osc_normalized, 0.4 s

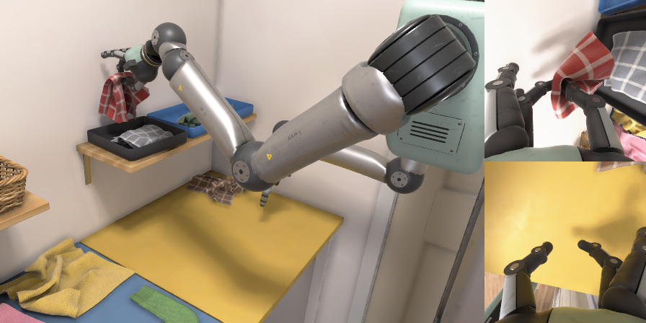R 509 -204 904, 16 6 -99, 35 -94 0, 40, tips 0 -30 145, 23 103 129, 0 28 146, -23 102 129. L 807 102 1277, 81 -16 -57, -57 3 -82, 0, tips 0 -1 143, 23 -78 145, 0 -18 144, -23 -78 145. Base. Camera -24 854 1549, 47 -79 -41, -84 -54 8

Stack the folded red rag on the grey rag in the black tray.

[0.000, -0.002, -0.001, 0.000, 0.000, 0.000, 0.37, 0.000, 0.000, 0.000, 0.000, 0.000, 0.000, 0.000, 0.000, 0.000, 0.000, 0.000, 0.000, 0.028, -0.015, -0.061, -0.111, 0.033, -0.172, 1.00, 0.000, 0.000, 0.000, 0.000, 0.000, 0.000, 0.000, 0.000, 0.000, 0.000, 0.000, 0.000, 0.000, 0.000, 0.000]
